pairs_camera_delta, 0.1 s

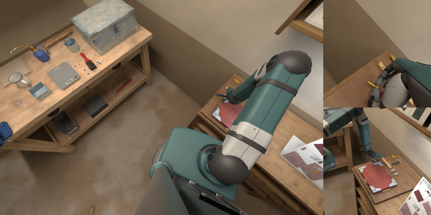R 466 -77 967, 0 36 93, 54 -78 30, 2, tips 18 34 106, 19 57 108, 7 44 68. Camera 907, 0 -36 -93

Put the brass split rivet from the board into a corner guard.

position x=+0 y=-3 z=-8 rotation rx=-0.5 ry=+0.7 rz=-2.4 grip=-2 thumb thumb_x=+1 thumb_y=+2 thumb_z=-1 index index_x=+1 index_y=-2 index_z=-1 middle middle_x=+0 middle_y=+0 middle_z=+0
